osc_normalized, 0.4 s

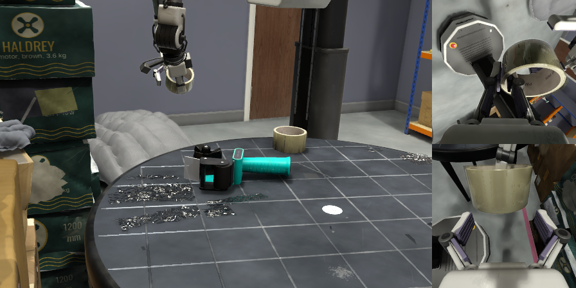R 434 -3 812, 9 84 -54, 99 -11 0, 96. L 438 75 816, -33 -51 -80, -9 -82 56, 8. Camera 895 1526 1149, -35 -88 -32, -93 36 3

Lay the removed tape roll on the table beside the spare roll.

[-0.010, -0.104, 0.071, 0.000, 0.000, 0.000, -1.00, -0.044, 0.594, 0.020, 0.183, 0.003, -0.050, 1.00]
